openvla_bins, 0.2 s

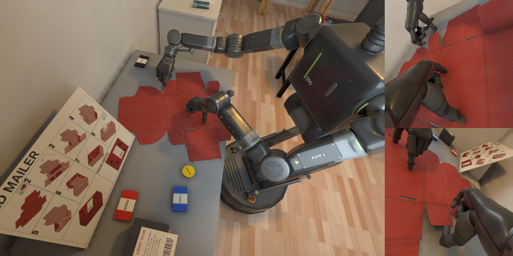R -132 -230 1000, -16 69 71, -25 67 -70, 27, tips 15 17 107, 16 75 107, 6 43 74, -10 41 66, -21 39 60. L 20 -71 932, -12 54 83, 63 69 -36, 72, tips 15 14 122, 15 -103 124, 6 -43 75, -10 -40 66, -22 -39 60. Base. Camera 1503, 10 -55 -83

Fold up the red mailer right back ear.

132 136 106 128 128 128 68 128 128 128 128 128 128 128 128 128 128 128 128 128 128 128 128 128 128 128 128 128 151 128 128 128 128 128 128 128 128 128 128 128 128 128 128 128 128 128 128
